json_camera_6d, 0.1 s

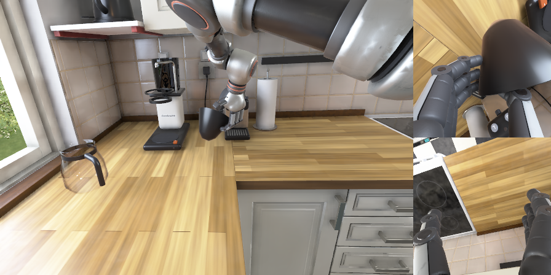R 607 -342 602, 5 92 38, -96 -6 26, 126, tips 0 -75 145, 23 74 147, 0 74 147, -23 74 147. L 69 -50 822, -16 71 68, -67 -59 45, 0, tips 0 8 144, 23 -8 146, 0 -7 146, -23 -5 146. Base. Camera 1238, -5 -92 -38
{"right": {"position": [0.607, -0.342, 0.602], "rotation": [-0.265, 0.378, -0.887, -0.963, -0.060, 0.262], "gripper": 0.126, "thumb": [0.000, -0.075, 0.145], "index": [0.023, 0.074, 0.147], "middle": [0.000, 0.074, 0.147], "ring": [-0.023, 0.074, 0.147]}, "left": {"position": [0.069, -0.050, 0.822], "rotation": [-0.722, 0.385, -0.575, -0.672, -0.586, 0.453], "gripper": 0.000, "thumb": [0.000, 0.008, 0.144], "index": [0.023, -0.008, 0.146], "middle": [0.000, -0.007, 0.146], "ring": [-0.023, -0.005, 0.146]}, "base": [0.000, 0.000, 0.000]}

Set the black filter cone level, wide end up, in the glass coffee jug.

{"right": {"position": [0.607, -0.342, 0.602], "rotation": [-0.265, 0.379, -0.887, -0.963, -0.058, 0.262], "gripper": 0.126, "thumb": [0.000, -0.075, 0.145], "index": [0.023, 0.074, 0.147], "middle": [0.000, 0.074, 0.147], "ring": [-0.023, 0.074, 0.147]}, "left": {"position": [0.060, -0.053, 0.810], "rotation": [-0.678, 0.517, -0.523, -0.727, -0.577, 0.372], "gripper": 0.000, "thumb": [0.000, -0.008, 0.136], "index": [0.023, 0.000, 0.142], "middle": [0.000, 0.003, 0.141], "ring": [-0.023, 0.002, 0.142]}, "base": [0.000, 0.000, 0.000]}
